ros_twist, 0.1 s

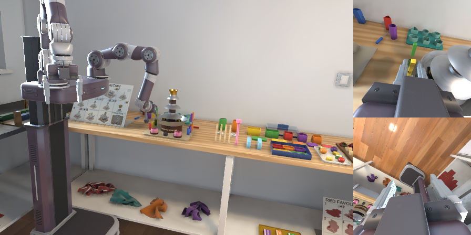R 277 -409 1136, 0 0 -100, -71 -70 0, 94. L 325 396 921, -1 90 -44, 100 0 -1, 24. Base. Camera 896 -1207 1337, -24 94 -25, 96 26 6

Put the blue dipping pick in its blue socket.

right_twist: {linear: {x: 0.000, y: 0.000, z: 0.000}, angular: {x: 0.00, y: 0.00, z: 0.00}}
right_gripper: {position: 0.094}
left_twist: {linear: {x: -0.004, y: 0.003, z: 0.114}, angular: {x: 0.00, y: 0.00, z: 0.00}}
left_gripper: {position: 0.024}
cmd_vel: {linear: {x: 0.000, y: 0.000}, angular: {z: 0.00}}
